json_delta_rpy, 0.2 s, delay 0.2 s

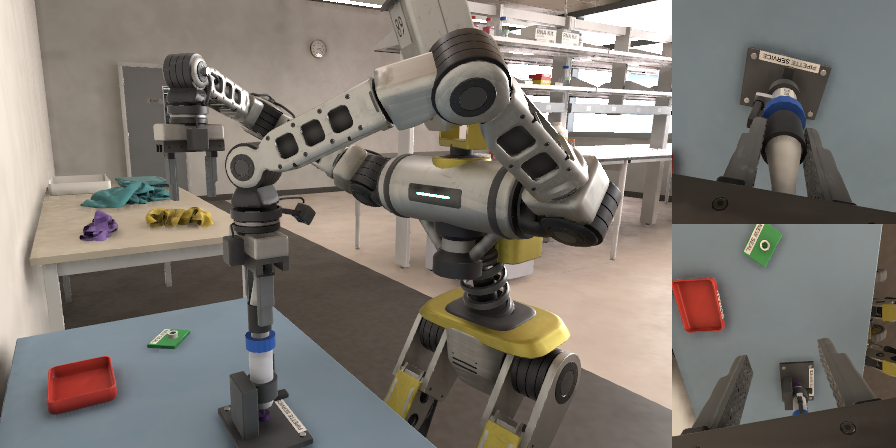R 430 -290 1088, 0 0 -100, -100 -2 0, 59. L 444 -25 946, 0 0 -100, 15 99 0, 32. Base. Camera 755 553 1208, -60 -77 -20, -79 61 0

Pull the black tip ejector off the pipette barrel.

{"left": {"position": {"x": 0.0, "y": 0.0, "z": 8.0}, "grip": 0.17}}
